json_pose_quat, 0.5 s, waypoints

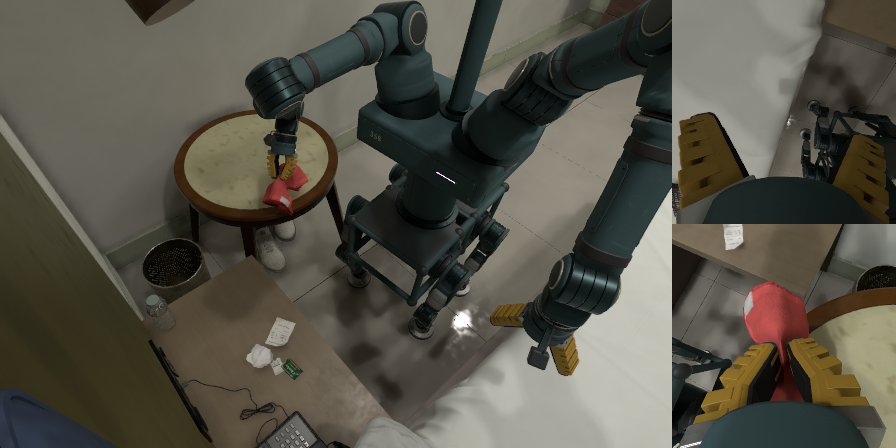R 341 -330 619, 51 27 -82, 46 -89 0, 5. L 420 430 781, 0 0 -100, 0 -100 0, 87. Camera 877 382 1455, -47 -43 -77, -69 72 2
{"right": {"position": [0.341, -0.330, 0.619], "rotation": [0.073, -0.926, -0.228, -0.291], "gripper": 0.005}, "left": {"position": [0.420, 0.430, 0.781], "rotation": [0.000, 1.000, 0.000, 0.000], "gripper": 0.087}}

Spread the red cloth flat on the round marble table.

{"right": {"position": [0.317, -0.432, 0.580]}}
